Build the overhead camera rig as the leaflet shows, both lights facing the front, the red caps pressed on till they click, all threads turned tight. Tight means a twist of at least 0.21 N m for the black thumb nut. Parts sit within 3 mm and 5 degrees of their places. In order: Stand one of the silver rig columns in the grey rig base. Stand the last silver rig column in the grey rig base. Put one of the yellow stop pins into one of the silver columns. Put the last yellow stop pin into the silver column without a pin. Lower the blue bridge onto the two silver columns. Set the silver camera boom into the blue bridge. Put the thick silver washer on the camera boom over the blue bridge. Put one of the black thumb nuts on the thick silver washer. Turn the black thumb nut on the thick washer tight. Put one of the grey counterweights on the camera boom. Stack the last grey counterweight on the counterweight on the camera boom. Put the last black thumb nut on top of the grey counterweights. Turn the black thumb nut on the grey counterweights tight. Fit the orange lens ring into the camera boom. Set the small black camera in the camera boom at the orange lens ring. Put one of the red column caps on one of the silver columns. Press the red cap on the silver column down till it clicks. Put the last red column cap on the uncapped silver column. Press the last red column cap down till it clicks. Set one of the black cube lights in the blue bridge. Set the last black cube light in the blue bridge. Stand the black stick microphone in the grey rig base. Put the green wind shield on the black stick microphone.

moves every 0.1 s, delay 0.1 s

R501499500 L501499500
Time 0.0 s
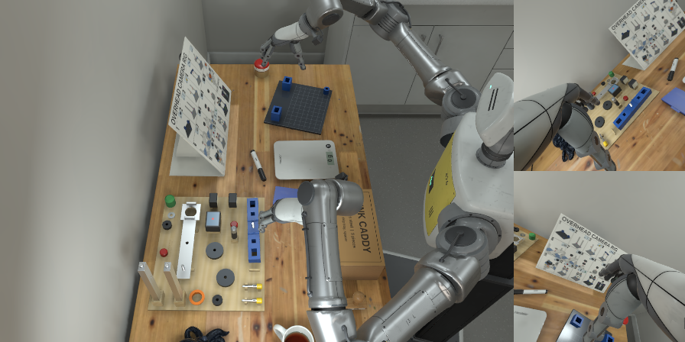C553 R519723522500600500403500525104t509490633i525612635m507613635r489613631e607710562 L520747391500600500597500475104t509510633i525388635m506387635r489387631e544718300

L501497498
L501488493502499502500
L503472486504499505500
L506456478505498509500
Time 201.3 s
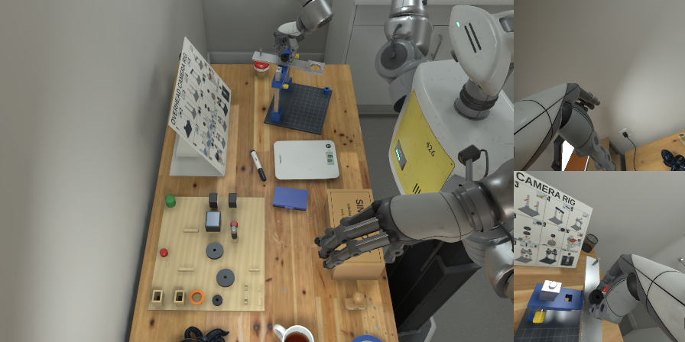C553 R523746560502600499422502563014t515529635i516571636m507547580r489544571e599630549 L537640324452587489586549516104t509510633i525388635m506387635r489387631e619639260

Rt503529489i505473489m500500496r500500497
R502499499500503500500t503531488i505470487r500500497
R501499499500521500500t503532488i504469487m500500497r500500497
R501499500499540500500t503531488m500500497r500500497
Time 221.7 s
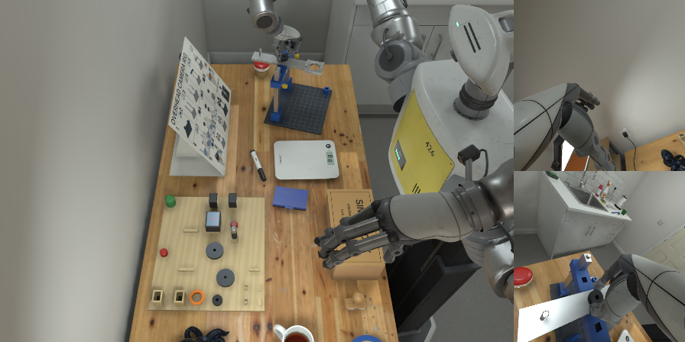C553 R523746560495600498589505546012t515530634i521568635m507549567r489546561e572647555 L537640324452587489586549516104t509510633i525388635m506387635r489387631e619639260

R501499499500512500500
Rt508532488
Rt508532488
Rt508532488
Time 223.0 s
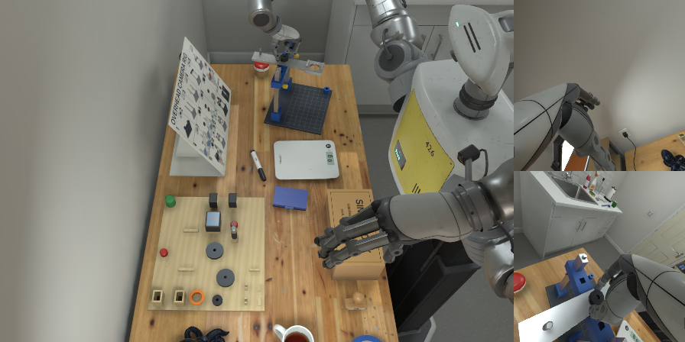C553 R523746560495600498594505535016t515528634i521571636m507549567r489546561e571648555 L537640324452587489586549516104t509510633i525388635m506387635r489387631e619639260

Rt499496500i496506500m500499509r500499506
Rt500499500m500499508r500499506
R501494499t500501500m500500506r500499505
R501488499t500501500i498500499m500500504r500499504
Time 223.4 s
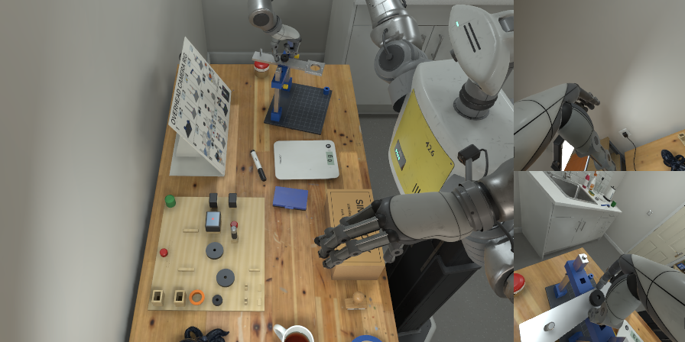C553 R523746561495600498594505534024t514522634i518578636m507547576r489544567e571648555 L537640324452587489586549516104t509510633i525388635m506387635r489387631e619639260

R502485499
R502485499i499500500
R501490499r500500501
R501495499
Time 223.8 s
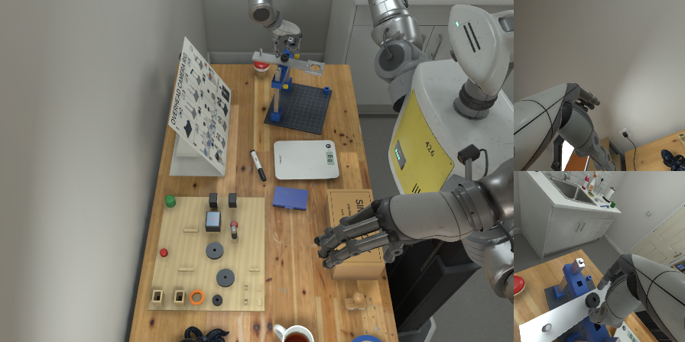C553 R523741560495600498594505534023t514523634i516578635m507547580r489543571e573646555 L537640324452587489586549516104t509510633i525388635m506387635r489387631e619639260

hold
hold
hold
Rt500499501i500503501m500500503
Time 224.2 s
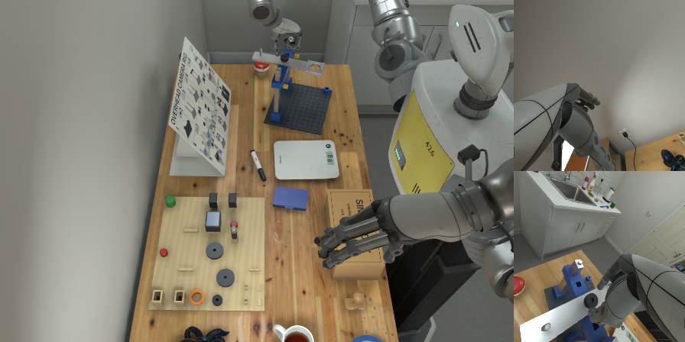C553 R523740560495600498594505534023t514523634i516578636m507547580r489543571e573646555 L537640324452587489586549516104t509510633i525388635m506387635r489387631e619639260

Rt498490502i501512502m499499514
Rt496479502i503520502m498515539
Rt496473499i507527499m497544550
Rt496477497i506519498m499559538
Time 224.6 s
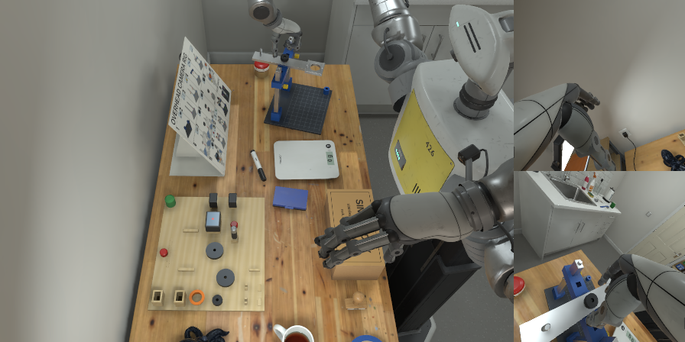C553 R523740560495600498594505534048t511508636i518594638m505551608r489543571e573646555 L537640324452587489586549516104t509510633i525388635m506387635r489387631e619639260

Rt498486497i506513497m502545516
Rm503526502
Rm502513500
hold
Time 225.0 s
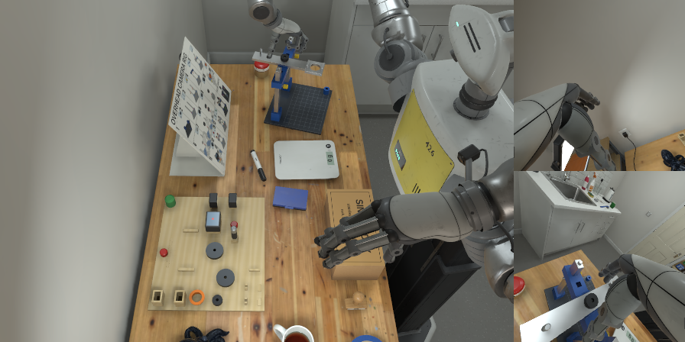C553 R523740560495600498594505534103t509490633i525611635m507607635r489543571e573646555 L537640324452587489586549516104t509510633i525388635m506387635r489387631e619639260

Rt500501500i501498500m500498500
R500491495500498501500t501505501i500494501m500492500
R498481488500494501500t501508501i500491501m500489500
R495477473500490500500t502510500i500489500m500489500
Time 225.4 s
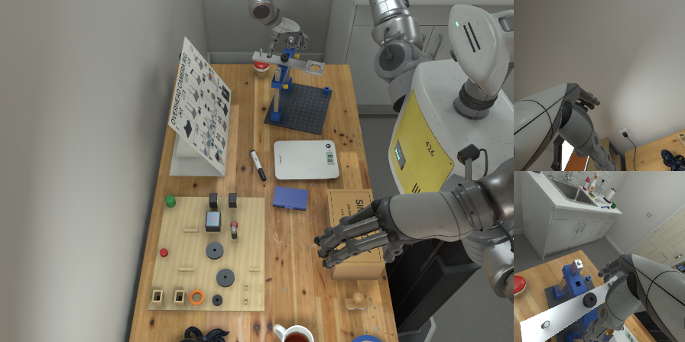C553 R522738559495600498593506536098t509493634i525608635m507606635r489543571e573645555 L537640324452587489586549516104t509510633i525388635m506387635r489387631e619639260

R491481458500488499500t502510500i500489500m500489500
R488488449501487500500t502510500i500490500m500489500
R486495445500486500500t502510500i500495500m500495500
R486501445500486499500t501505500i500496500m500495500
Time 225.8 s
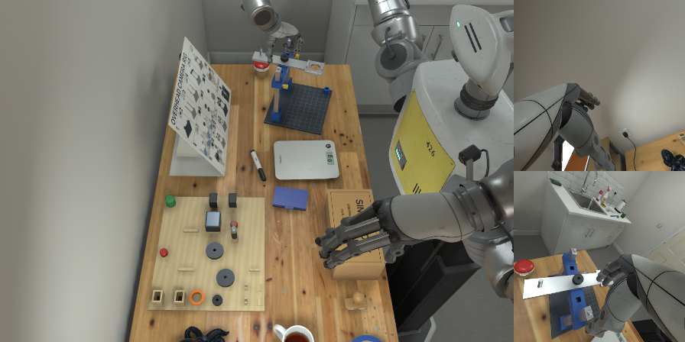C553 R518731541495600498585505553072t511506634i525594636m507592635r489543571e571645555 L537640323452587488586549516104t509510633i525388635m506387635r489387631e619639260

R487504446500486499500t501504500i500496500m500497500
R487506447500486500500t499500500i501500500m500499500
R488508446500486500500t500510500i500496500m500496500r500500499e456525490
R487509446500486500500t500501500i500498500m500499500r499500500
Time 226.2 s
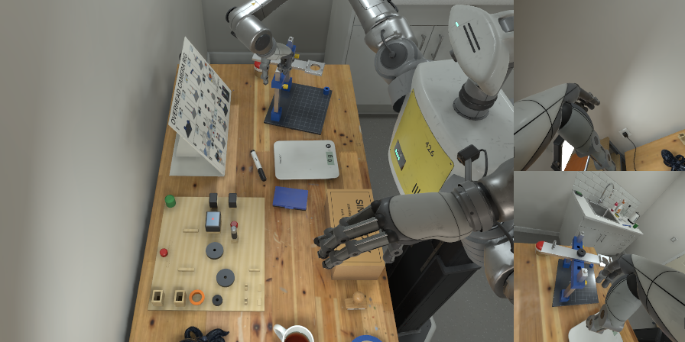C553 R512733519496600498572504569064t512510634i526591636m507590635r489543571e557655554 L537640324452587488586549516104t509510633i525388635m506387635r489387631e619639260

R487510447500486500500t500504500m500497500r500500499
R488512447499486500500t500498500m500501500r500500501e450518473
R488512447499486499500e448506466
R488511448500486500500e448500460
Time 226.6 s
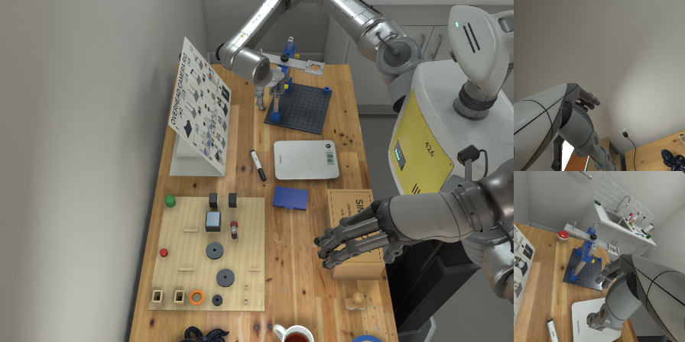C553 R506738496497600498556504583058t513514634i526589636m507588635r489543571e537665545 L537640324452587488586549516104t509510633i525388635m506387635r489387631e619639260

R488512448500486500500e450497456
R488513448500486500500e453494452
R487514448500486500500e456490448
R488515449499486500500e461491444
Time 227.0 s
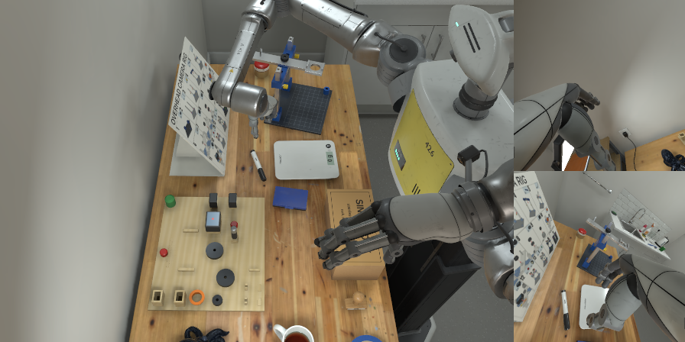C553 R500744473498600498538502593059t512513634i526589636m507589635r489543572e515664527 L537641323452587488586549516104t509510633i525388635m506387635r489387631e618639260

R488515449499486500500e466500445
R488515450500486500500
R488516450500486500500
R488517450499486501500
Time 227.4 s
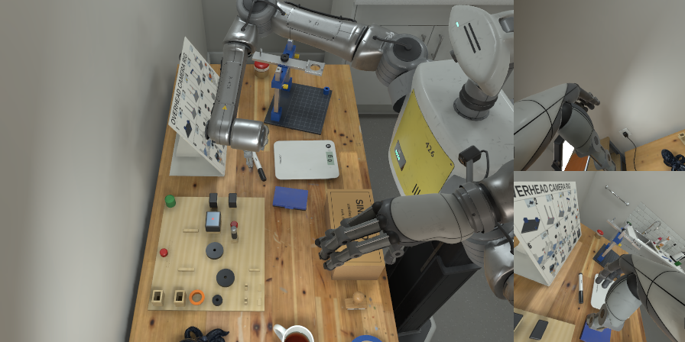C553 R495751451499600499518501598059t512513634i526589636m507589635r489543572e500664503 L537640323452587489586549516104t509510633i525388635m506387635r489387631e618639260

R488517450499486501500
R488518451499486501500
R488519451499486500500
R488519451499486500500
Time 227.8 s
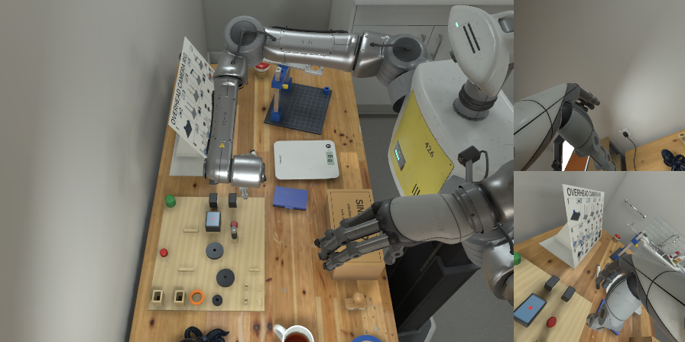C553 R489759429500600499497501600059t512513634i526589636m507589635r489543572e493671481 L537640323452587489586549516104t509510633i525388635m506387635r489387631e618639260

R487520451499486501500
R487521452499486501500
R488521453499486501500
R488522453499486501500
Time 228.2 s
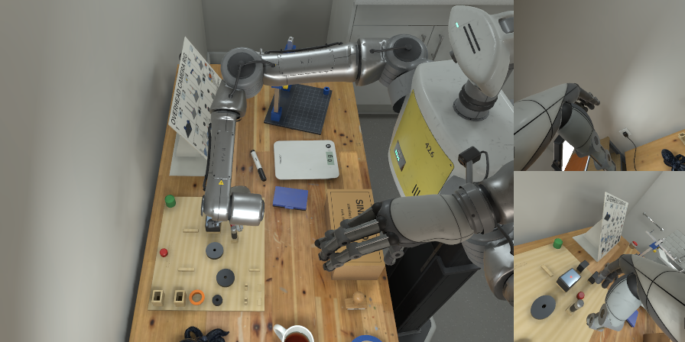C553 R484768408501600499477501597059t512513634i526589636m507589635r489543572e492677460 L537641323452587489586549516104t509510633i525388635m506387635r489387631e618639260

R488523454499486501500
R489526455499486501500
R489528457499486501500
R491528465499487501500
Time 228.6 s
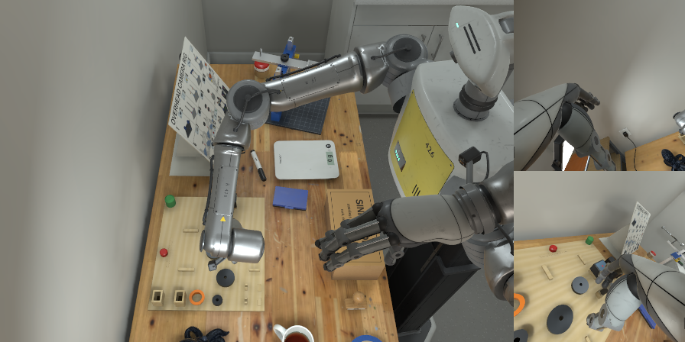C553 R479779387501600500457501590059t512513634i526589636m507589635r489543572e495685440 L537641323452587489586549516104t509510633i525388635m506387635r489387631e618639260

R494525477499490501500e512523478
R497516489499494501500
hold
hold
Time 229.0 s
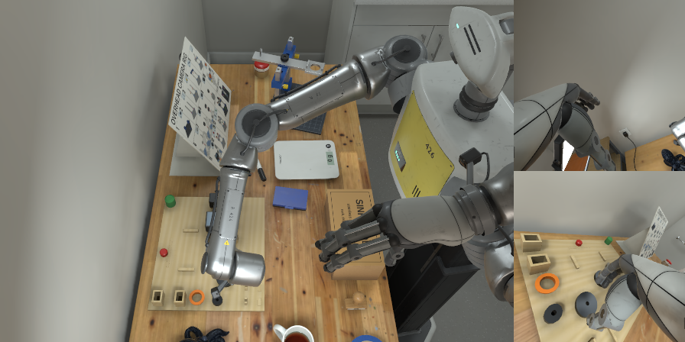C553 R476788378501600500446500584059t512513634i526589636m507589635r489543572e500693429 L537641323452587489586549516104t509510633i525388635m506387635r489387631e619639260

hold
hold
hold
hold
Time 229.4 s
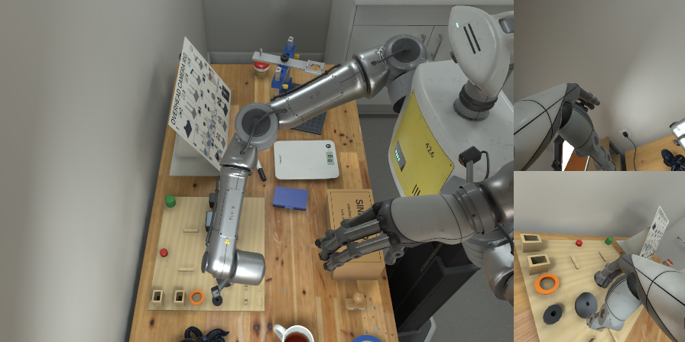C553 R476788378500600499446501584059t512513634i526589636m507589635r489543572e500693429 L537641323452587489586549516104t509510633i525388635m506387635r489387631e619639260

R501500503
hold
hold
hold
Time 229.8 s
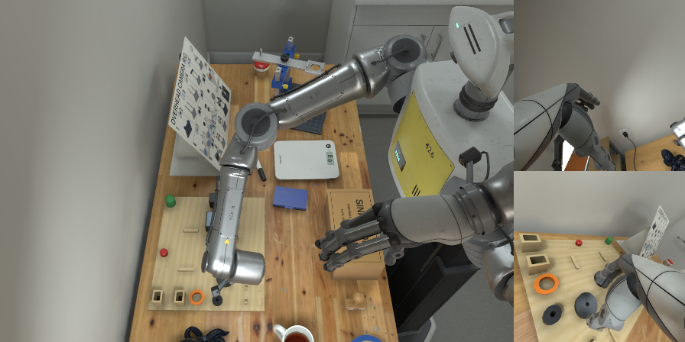C553 R476788379500600499446501584059t512513634i526589636m507589635r489543572e500693430 L537641323452587489586549516104t509510633i525388635m506387635r489387631e619639260

hold
R501508501
R501516502
R502519503
R502517502501500500500
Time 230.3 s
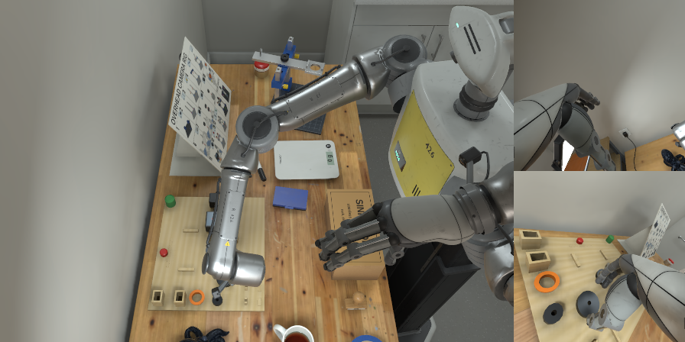C553 R476792379500600500446501584059t512513634i526589636m507589635r489543572e501696429 L537641323452587489586549516104t509510633i525388635m506387635r489387631e619639260

R501514502
R501511501
R501507501
R501503501
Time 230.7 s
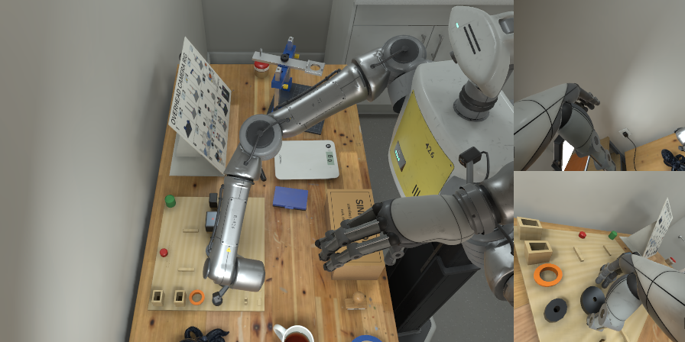C553 R476798379501600501446500584059t512513634i526589636m507589635r489543572e503700427 L537641323452587489586549516104t509510633i525388635m506387635r489387631e619639260

R501501502
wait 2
R501500501t500502500i500498500m500498500
Rt501505500i500495500m500495500
hold
